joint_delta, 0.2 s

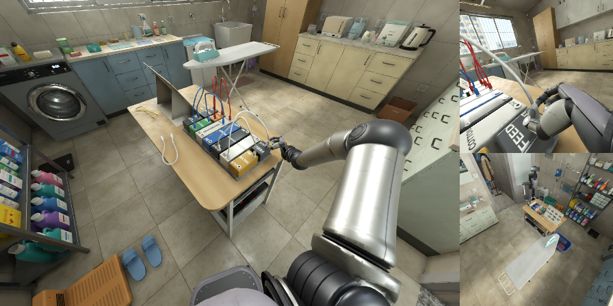R joints 126 46 -8 94 129 -43 -106, 581 -362 854, 67 58 -46, 68 -73 7, 2, tips 18 29 90, 15 49 92, 6 38 53, -9 36 47. Torso joints 703. Base. Head -18 48. Camera 125 -25 1375, 64 -21 -74, -31 -95 0

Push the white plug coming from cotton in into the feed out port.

R476499507497516475470498t501525482i506476480m500500500r499500500 B500500500 E499500
